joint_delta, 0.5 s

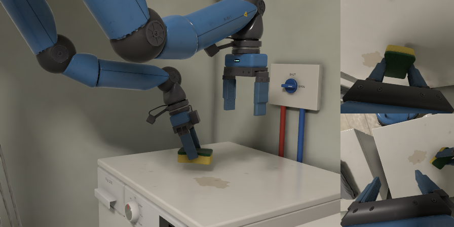R joints -12 31 79 0 -110 12, 597 -102 215, 0 0 -100, 0 100 0, 94. L joints -4 22 62 14 -69 -43, 616 126 57, 25 -25 -94, 70 72 0, 56. Torso joints 845. Camera -1 -775 327, 51 85 -14, 86 -51 1

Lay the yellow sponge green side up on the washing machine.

L640493501544446295499
